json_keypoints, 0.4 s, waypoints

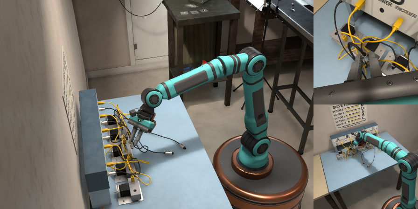R 838 150 160, 55 34 -76, 63 -77 11, 16. Base. Camera 1071 1380 1283, -22 -77 -59, -95 31 -4
{"arm": {"points": [772.1, 109.2, 252.0, 826.1, 164.4, 158.3, 849.1, 136.4, 162.1]}, "base": [0.0, 0.0, 0.000]}

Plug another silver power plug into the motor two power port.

{"arm": {"points": [808.1, 148.8, 186.0, 861.5, 206.5, 94.7, 874.4, 190.6, 94.5]}}
